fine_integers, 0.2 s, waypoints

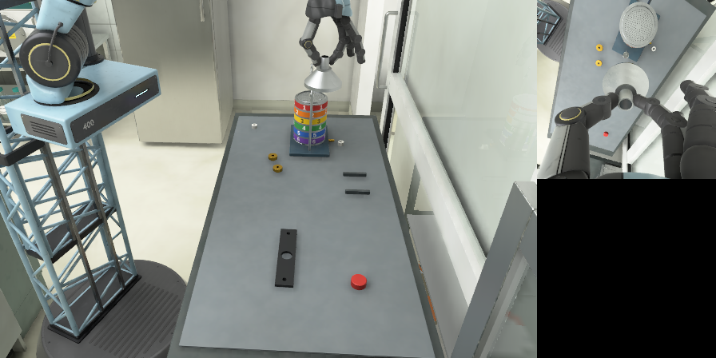R 619 400 350, 0 -1 -100, 71 70 -1, 20, tips 0 -24 175, 30 94 176, 0 19 178, -30 95 176. Base. Camera 1009 -757 787, -36 74 -57, 90 43 -1
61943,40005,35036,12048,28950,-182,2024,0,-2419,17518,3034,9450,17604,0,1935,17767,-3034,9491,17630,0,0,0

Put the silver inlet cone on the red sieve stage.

58720,44916,37713,12048,28950,-186,559,0,-1193,17082,3034,9494,17591,0,19,17045,-3034,9481,17638,21,1,2
